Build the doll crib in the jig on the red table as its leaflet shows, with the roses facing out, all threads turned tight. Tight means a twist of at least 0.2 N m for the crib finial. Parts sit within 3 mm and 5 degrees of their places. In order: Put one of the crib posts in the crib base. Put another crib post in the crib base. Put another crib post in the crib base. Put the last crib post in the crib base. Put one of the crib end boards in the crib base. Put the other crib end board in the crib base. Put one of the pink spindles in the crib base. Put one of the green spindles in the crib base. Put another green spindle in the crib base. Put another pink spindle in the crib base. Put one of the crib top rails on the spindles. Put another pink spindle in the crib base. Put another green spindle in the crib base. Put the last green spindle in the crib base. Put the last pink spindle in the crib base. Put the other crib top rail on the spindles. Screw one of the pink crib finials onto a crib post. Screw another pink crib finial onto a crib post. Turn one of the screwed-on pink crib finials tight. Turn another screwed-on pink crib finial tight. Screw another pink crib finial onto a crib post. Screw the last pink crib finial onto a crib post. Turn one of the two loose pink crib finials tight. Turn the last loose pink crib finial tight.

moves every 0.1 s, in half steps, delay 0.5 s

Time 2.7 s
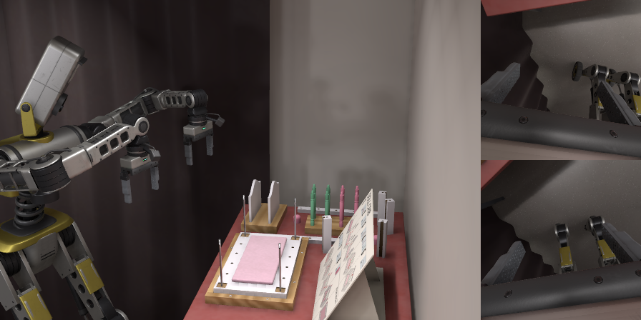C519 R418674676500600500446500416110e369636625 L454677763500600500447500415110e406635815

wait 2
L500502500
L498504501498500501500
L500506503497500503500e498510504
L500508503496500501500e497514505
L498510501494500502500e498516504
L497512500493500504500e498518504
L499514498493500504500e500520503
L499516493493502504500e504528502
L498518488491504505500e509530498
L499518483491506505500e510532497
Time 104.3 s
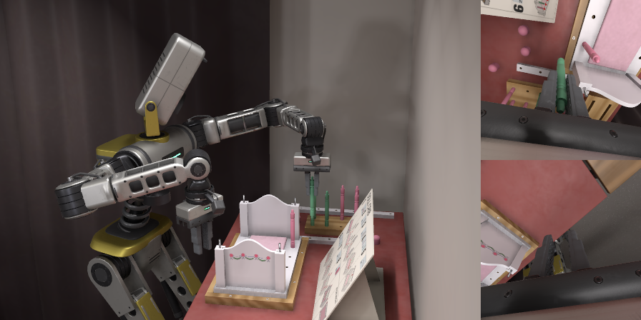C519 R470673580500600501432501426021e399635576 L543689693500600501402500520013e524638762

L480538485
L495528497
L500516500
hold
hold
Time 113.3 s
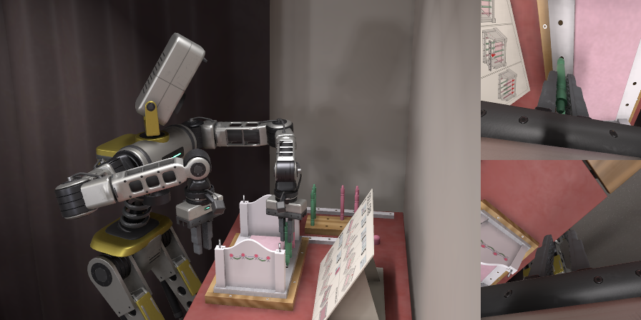C519 R470673580500600501432501426021e399635576 L524709662500600499410500544013e525647734

L500514500
L500508500
hold
hold
L500502500500500500514
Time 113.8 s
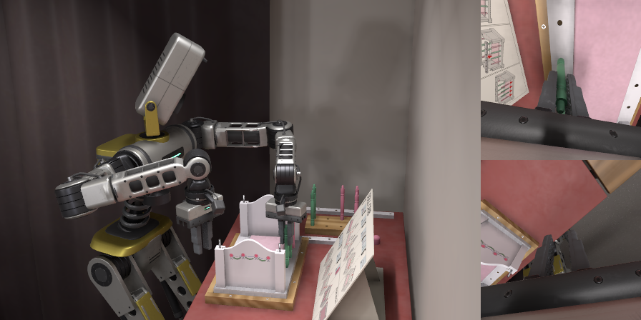C519 R470673580500600501432501426021e399635576 L524712662500600499410500544013e525649734

hold
L500502500
hold
L500490500
L500474500
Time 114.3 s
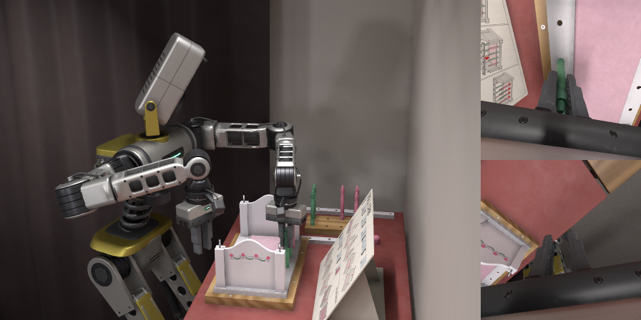C519 R470673581500600501432501426021e399635576 L524713662500600499410500544027e525649734

L501446502500500500506e499466498
L501416502
L515408518500502500500
L537422544501504502500
L559446568501506502500
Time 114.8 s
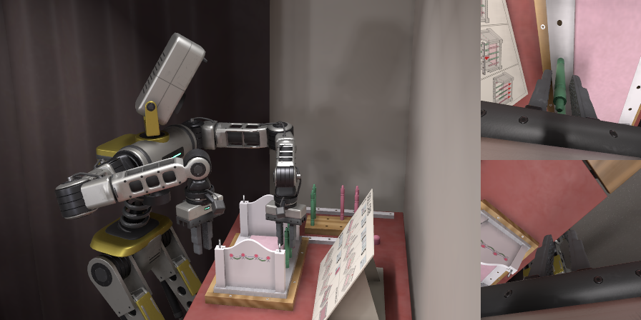C519 R470673580500600501432501426021e399635576 L524711662500600499410500544027e525648734

L571468579500508500500e504486570
L572486583500508500500
L573496585502508499500
L575502586502510499500
L576504585500510500500
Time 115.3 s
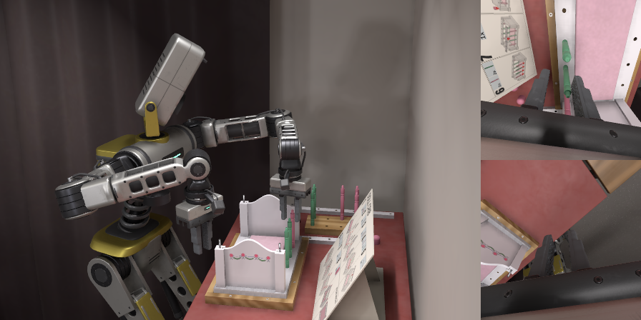C519 R470673581500600501432501426021e399635576 L532691670500600499412500547033e525639742

L575508583500508500500e493502550
L573510585502508499500
L573512585502508499500
L573514585501508502500
L575516583500508500500
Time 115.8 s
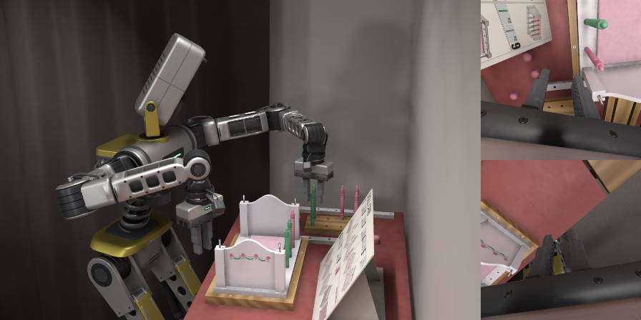C519 R470673580500600501432501426021e399635576 L551689693500600499416500554033e524640760

L575518583502508499500
L572518583502510499500
L571518581500510500500
L561516569e502504490
L543514548502504499500e503498485
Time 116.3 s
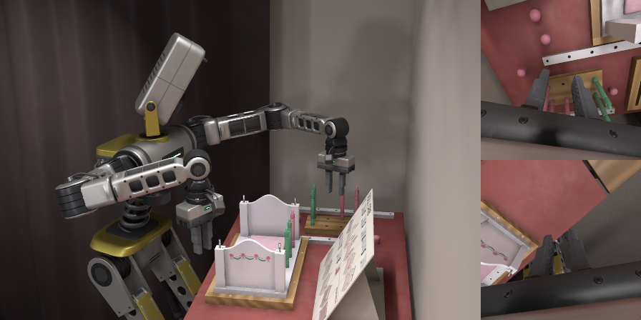C519 R470673580500600501432501426021e399635576 L571693716499600499420500560033e523642769

L525508526502504499500e503500487
hold
hold
hold
hold
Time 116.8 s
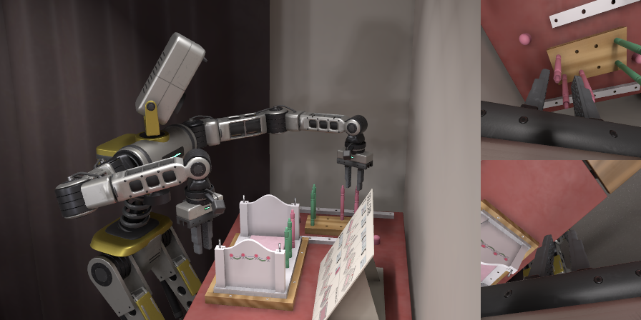C519 R470673581500600501432501426021e399635576 L587697735499600499424500565033e523644768

L502518499
L503538497
L502564496
L500578497
L500572500
L500550500
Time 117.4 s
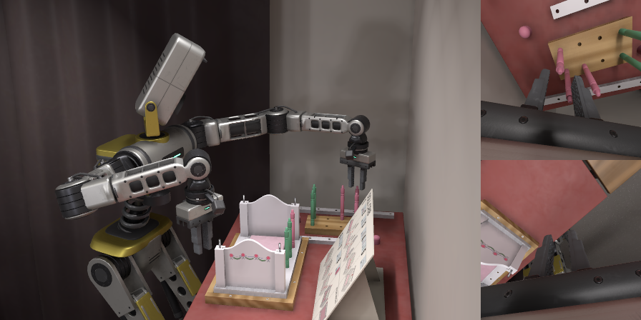C519 R470673580500600501432501426021e399635576 L589698736500600500425500566033e524645767

L500526500
hold
hold
L500498500500500500468
hold
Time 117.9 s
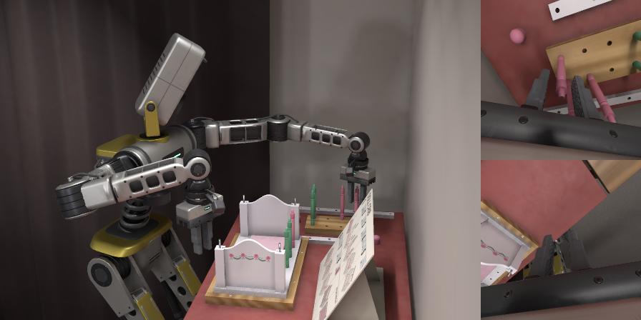C519 R470673581500600501432501426021e399635576 L589715736499600500425499566033e524653766

L500500500
hold
L500498500
L500484500
L499464498
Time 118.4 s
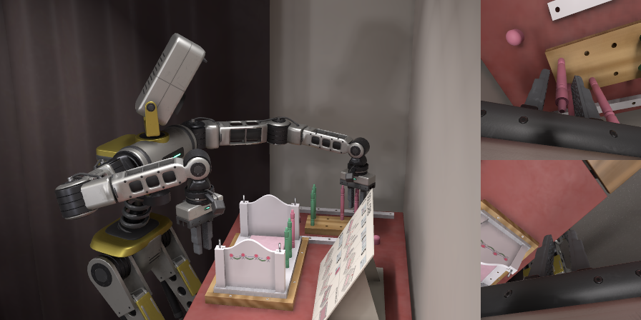C519 R470673580500600501432501426021e399635576 L589717736499600500425500566014e524654766

L497436490
L495414478e500458494
L490410454e502454480
L483422433e503462469
L476440416e502472462
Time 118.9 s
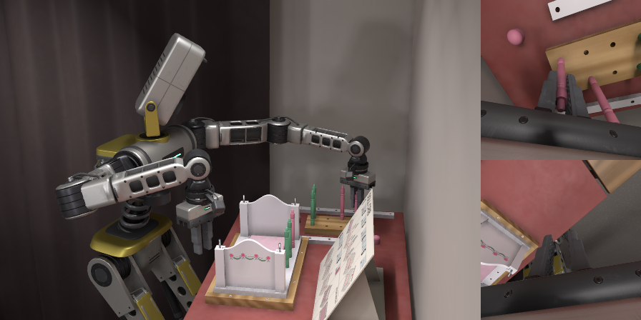C519 R470673580500600501432501426021e399635576 L589713736499600500425500566013e524652766

L470452408e504476455
L465464402500500500500
L459476401
L455486402
L450492403
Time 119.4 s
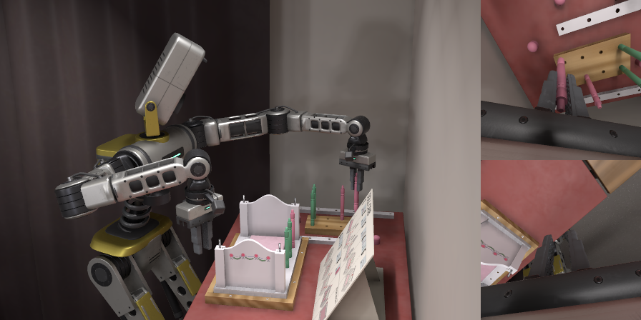C519 R470673580500600501432501426021e399635576 L585693722500600500425500566013e525642761

L444498406e497492459
L441502408
L437504412
L431510414
L428514420
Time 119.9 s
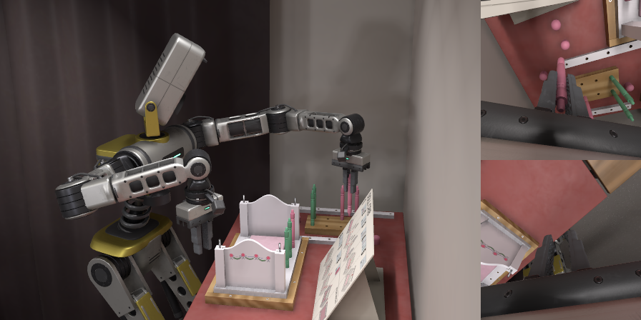C519 R470673581500600501432501426021e399635576 L574686696500600500425500566013e525639748

L425518422e492502460
L423520426e491502458
L421522431e489504459
L416528434e489510459
L413532440e488510458
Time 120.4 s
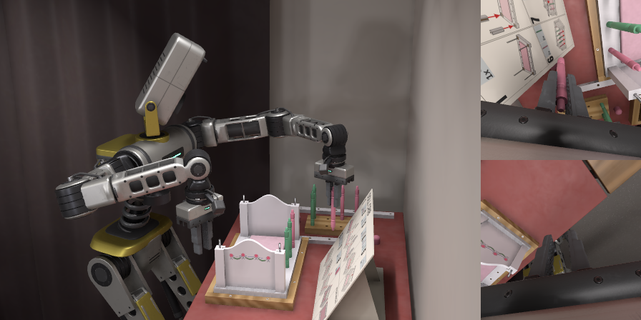C519 R470673580500600501432501426021e399635576 L557688673500600500425500566013e524639736

L414538444
L420544452
L439546465
L462546480
L482538491
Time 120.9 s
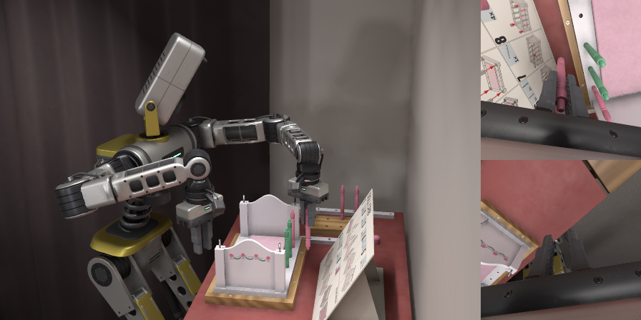C519 R470673581500600501432501426021e399634576 L535695654500600500425500566013e522641725

L496528498
L500514500
hold
hold
hold
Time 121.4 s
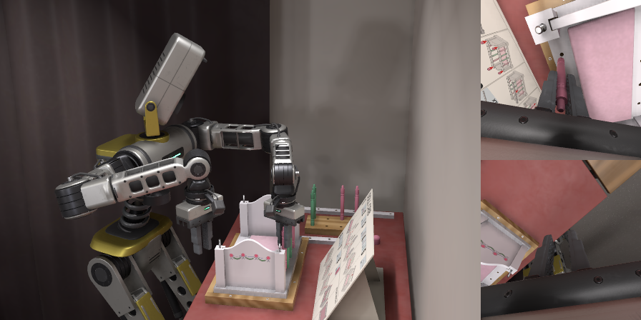C519 R470673580500600501432501426021e399635576 L521707646499600500425499566013e519647718

L503504500
L503510500
L500514500
L500516500
L500516500499500498500
L502516499
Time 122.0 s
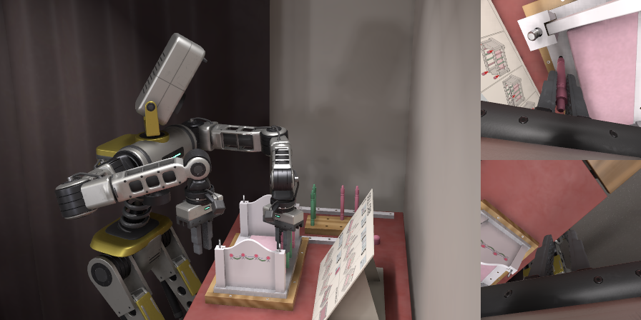C519 R470673581500600501432501426021e399635576 L521709646499600500425500566013e519648718

hold
hold
hold
L500500500500500500500
hold
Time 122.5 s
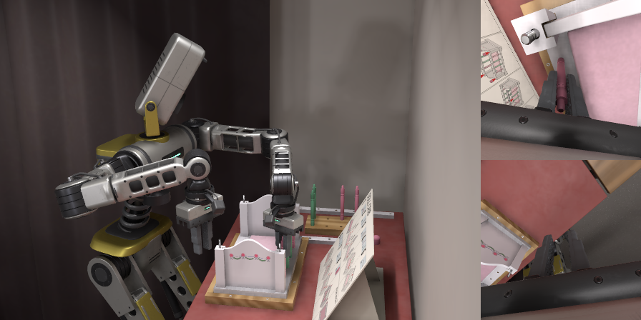C519 R470673581500600501432501426021e399635576 L521713646500600500425500566013e519650718

hold
hold
L500500500500500500513
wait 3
L500494500
L500480500
L501454502500500500516
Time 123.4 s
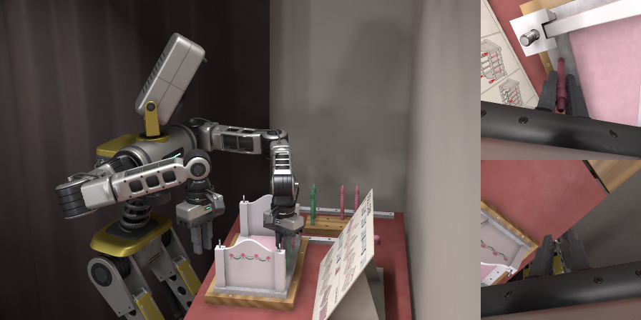C519 R470673580500600501432501426021e399635576 L521713646499600500425500566026e519650717

L503424503
L514410514500506500500
L539428540500520500500
L562458565500530500500e520476561
L570490580500536500500e523492574
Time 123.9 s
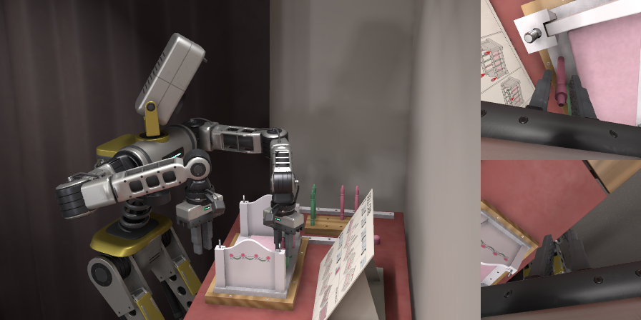C519 R470673580500600501432501426021e399635576 L521708646499600500425500566030e519648718

L568510587500538500500e521504581
L561524592502540499500
L556532594502540499500
L548538595500540500500
L543542597500538500500
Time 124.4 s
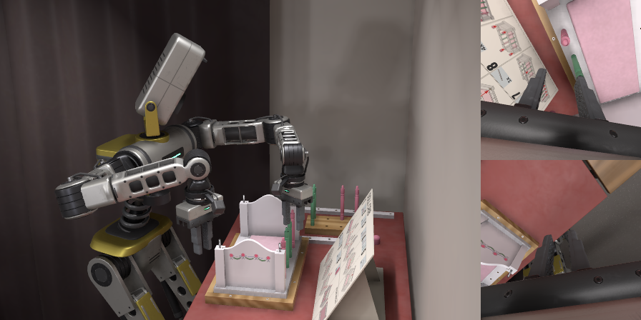C519 R470673581500600501432501426021e399635576 L533693658500600499439500579042e523641730

L534544600500538500500
L528548602503538500500e490516584
L521552600503536500500e486516582
L517554598500536500500e480518579
L510560596500534500500
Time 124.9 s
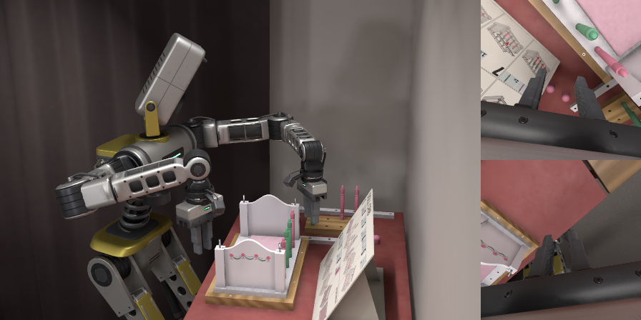C519 R470673581500600501432501426021e399635576 L547702684500600499471501596042e526646753

L503566591500532500500
L500574578500526500500
L501574557500520500500
L500560528
L499540508
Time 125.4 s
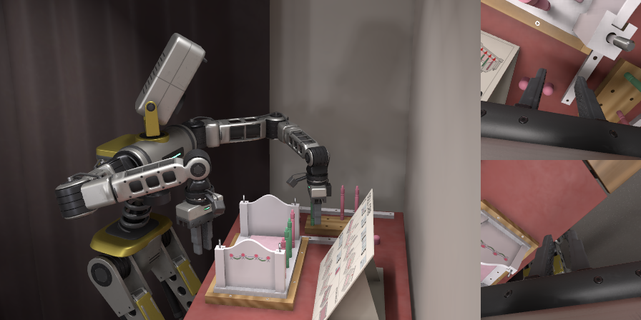C519 R470673581500600501432501426021e399635576 L552716710500600500505500600042e521652775

L499518498
hold
hold
hold
hold
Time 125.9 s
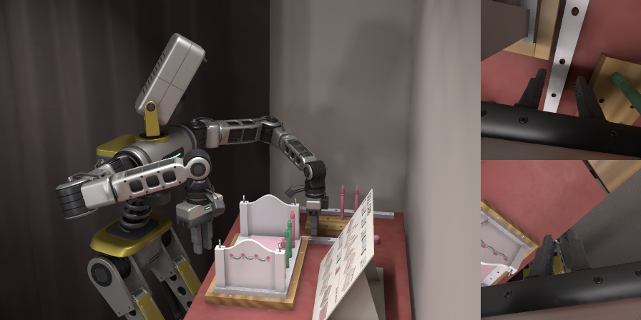C519 R470673580500600501432501426021e399635576 L552732723499600500519501598042e517658783

L502512499
L500526497
L499532498
L498528501
L500516500
L500506500
hold
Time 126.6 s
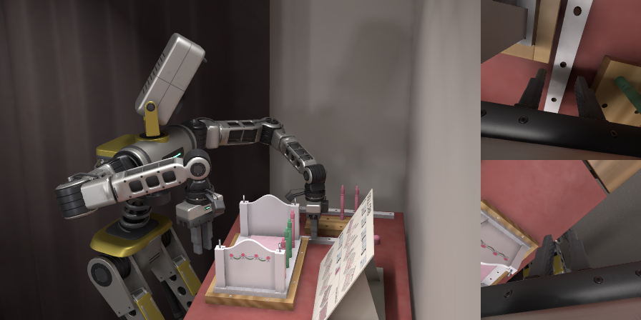C519 R470673581500600501432501426021e399635576 L552736722500600500519500598042e517659782

L500500500500500500460
L500500500500500500460
L500500500500500500466
hold
L500498500
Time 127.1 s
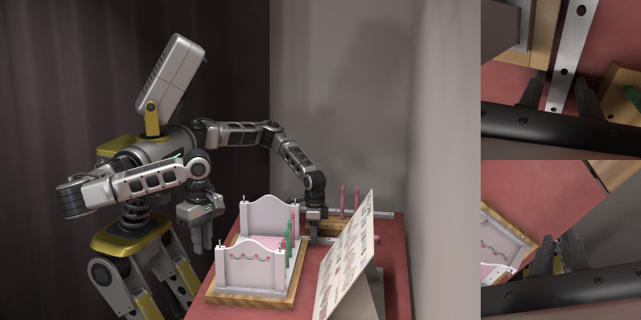C519 R470673580500600501432501426021e399635576 L551739723500600500519500598042e518660781

L500484500
L500466500e500482506
L500440500e499470508
L500424500
L500432500
L500454500
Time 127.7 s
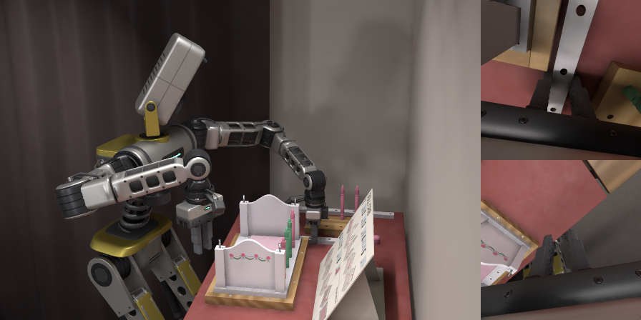C519 R470673580500600501432501426021e399635576 L551738723500600500519500598025e517660782

L500478500
hold
L500498500
hold
L500496500
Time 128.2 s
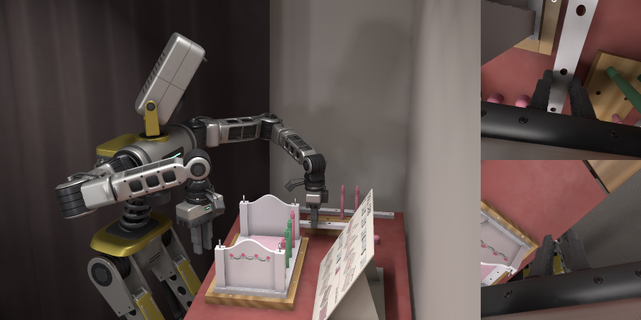C519 R470673581500600501432501426021e399634576 L551723722500600499519501598025e517654784

L500484500
L500462500
L500430500
L499406498500498500500
L495392494501494502500
L494390490501488502500e504456489
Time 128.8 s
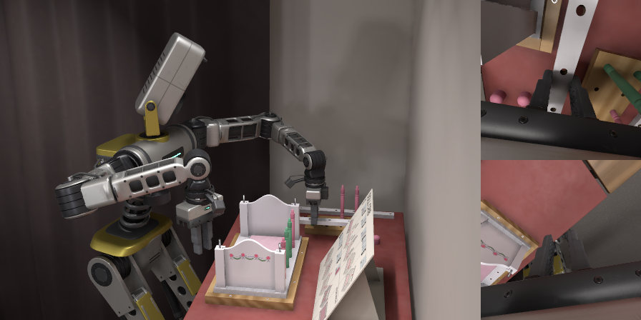C519 R470673581500600501432501426021e399634576 L551721723500600500519501598025e517653785

L489394481500478500500
L484404472500470500500
L480424467501464502500
L480444464501462502500
L480462464500462500500
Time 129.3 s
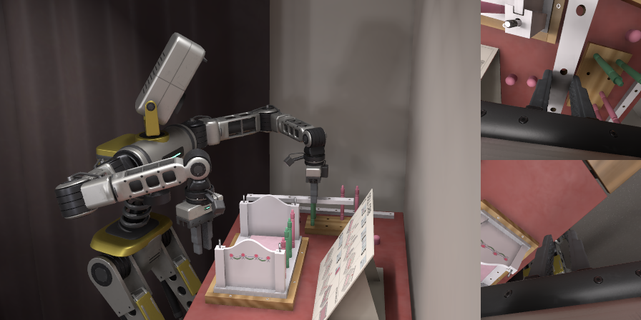C519 R470673581500600501432501426021e399635576 L551696721500600500515501599025e517645785

L479472465500462500500
L480480467500462500500
L482488466500462500500
L480494464498462501500e507486474
L480496464498462501500e505484475
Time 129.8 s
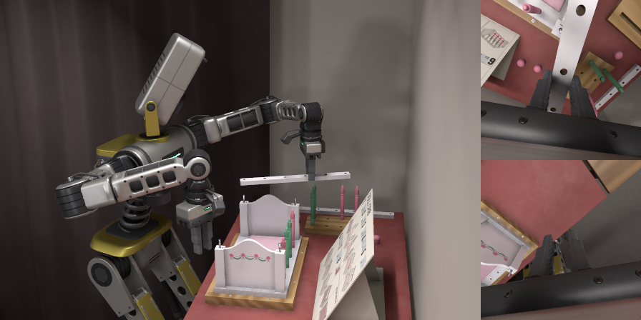C519 R470673580500600501432501426021e399635576 L546678713500600500482500598025e519638778

L479500465500462500500
L479506465500462500500
L480510464500462500500
L480512464498462501500
L480514464498460501500
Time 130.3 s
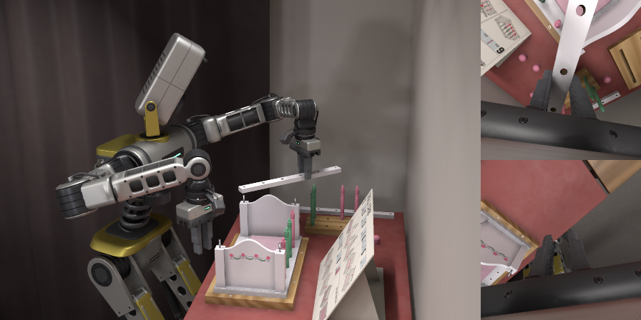C519 R470673581500600501432501426021e399635576 L541674704500600500449500586025e521634771

L480516467500460500500
L480520467500462500500
L480522464498462501500
L480526464498462501500e504498471
L480532467500464500500
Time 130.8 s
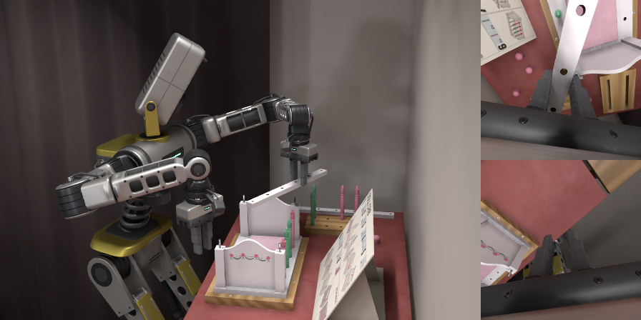C519 R470673580500600501432501426021e399635576 L535677694499600500422500562025e523633764

L483536473500470500500
L488538479500476500500
L494534487
L498526494497496500500
L500514500
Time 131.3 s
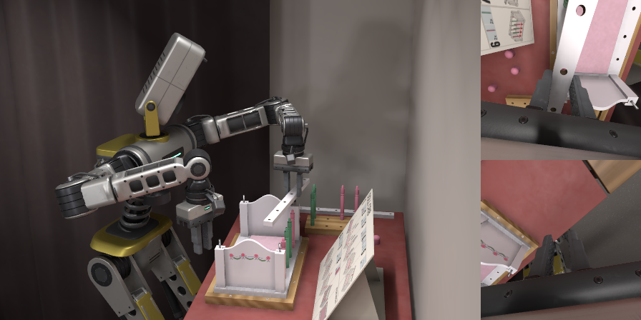C519 R470673580500600501432501426021e399634576 L530684685500600500405500531025e524634756

hold
hold
hold
L498504501
L498508501
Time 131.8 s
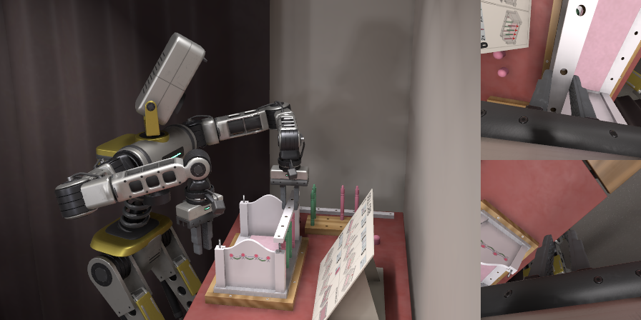C519 R470673581500600501432501426021e399634576 L529692682500600499402500520025e525637754

L501512502
L500514500
L500518500
L500518500
L500516500
L500516500
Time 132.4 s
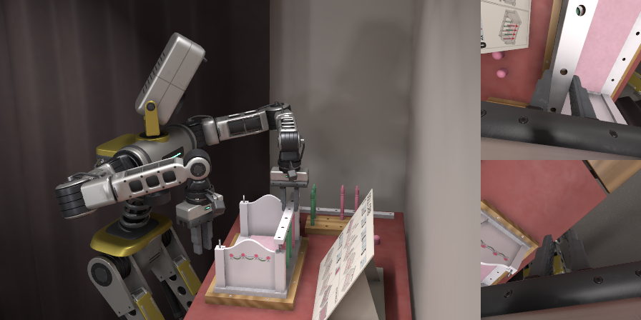C519 R470673580500600501432501426021e399634576 L529693682500600499402500520025e525638754

L500516500
L500514500
L500508500
L499504498500500500500
hold
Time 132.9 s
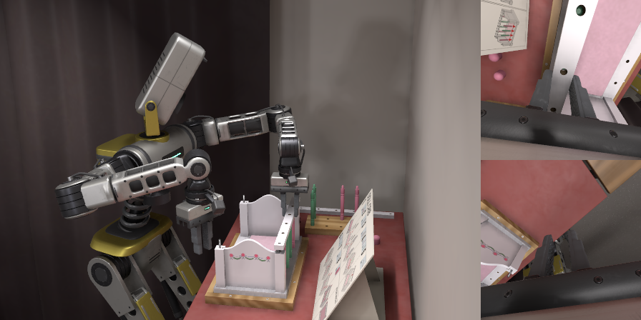C519 R470673580500600501432501426021e399634576 L529698682500600499402500520025e525640754

L500504500
L500500500
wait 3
L500500500500500500513
hold
hold
